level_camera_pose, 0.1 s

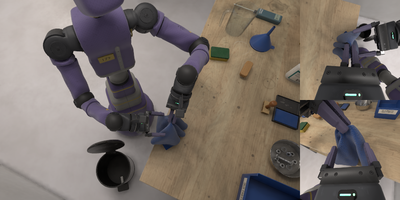R 36 677 164, 95 31 2, 2 0 -100, 68. L 74 634 172, -20 79 -58, -95 0 32, 5. Camera 1723, -1 93 36, 100 1 0
R509669291595531502502500400068 L519659293480579442405500532005

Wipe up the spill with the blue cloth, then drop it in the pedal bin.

R515671291595531502502500400068 L519659293480579442405500532004
